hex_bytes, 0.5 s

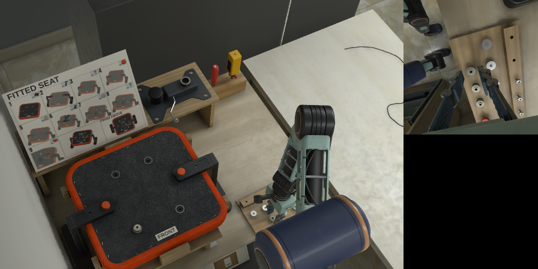R 316 1816 817, 0 100 0, -47 0 88, 36. Base. Camera 1865, 3 84 54, 100 -3 0

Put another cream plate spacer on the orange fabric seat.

7FC7FF8B1800800800BD3800800800
